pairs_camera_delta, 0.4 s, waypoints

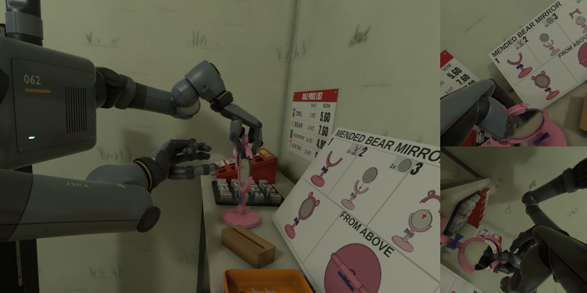R -29 31 587, 96 -6 28, -28 -45 85, 50, tips 16 14 123, 27 80 125, 6 80 125, -13 40 66. L 68 20 668, 1 99 14, -99 3 -10, 0, tips 17 -40 121, 24 -54 124, 6 -53 123, -14 -43 56. Base. Camera 309, 7 -98 -17

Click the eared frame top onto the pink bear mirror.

R: position x=-2 y=-5 z=+95 rotation rx=-0.7 ry=+0.0 rz=+0.0 grip=+1 thumb thumb_x=+0 thumb_y=+0 thumb_z=+0 index index_x=+0 index_y=+0 index_z=+0 middle middle_x=+0 middle_y=+0 middle_z=+0 ring ring_x=+0 ring_y=+0 ring_z=+0 | L: position x=+0 y=+6 z=+2 rotation rx=+0.1 ry=-0.1 rz=+0.6 thumb thumb_x=+4 thumb_y=-30 thumb_z=-15 index index_x=-1 index_y=+17 index_z=-7 middle middle_x=+0 middle_y=+16 middle_z=-9 ring ring_x=+0 ring_y=+0 ring_z=+0 | base forward=+0 left=+0 turn_left=+0.0
